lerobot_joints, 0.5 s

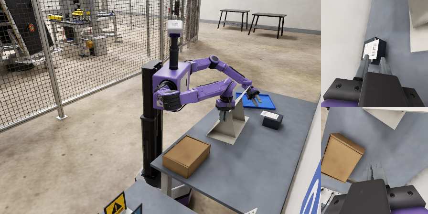R joints 129 62 65 115 -33 -112 -32, 440 -250 1031, 0 0 -100, 88 47 0, 13. L joints 97 60 53 71 22 -51 -164, 647 323 896, 52 -75 -41, -48 14 -87, 30. Torso joints 713. Base. Camera 521 -1458 1733, -32 82 -47, 93 36 0
{"right_j1.pos": 128.5, "right_j2.pos": 61.6, "right_j3.pos": 65.4, "right_j4.pos": 115.1, "right_j5.pos": -33.5, "right_j6.pos": -112.0, "right_j7.pos": -31.5, "right_grip.pos": 14, "left_j1.pos": 97.1, "left_j2.pos": 59.8, "left_j3.pos": 52.8, "left_j4.pos": 71.3, "left_j5.pos": 21.6, "left_j6.pos": -50.5, "left_j7.pos": -164.4, "left_grip.pos": 32, "t1.pos": 713.2, "forward.pos": 0.0, "left.pos": 0.0, "turn_left.pos": 0.0}

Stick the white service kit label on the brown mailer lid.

{"right_j1.pos": 128.4, "right_j2.pos": 61.6, "right_j3.pos": 65.4, "right_j4.pos": 115.0, "right_j5.pos": -33.4, "right_j6.pos": -112.0, "right_j7.pos": -31.6, "right_grip.pos": 14, "left_j1.pos": 94.7, "left_j2.pos": 56.6, "left_j3.pos": 54.0, "left_j4.pos": 69.4, "left_j5.pos": 23.1, "left_j6.pos": -48.4, "left_j7.pos": -166.0, "left_grip.pos": 32, "t1.pos": 713.2, "forward.pos": 0.0, "left.pos": 0.0, "turn_left.pos": 0.0}
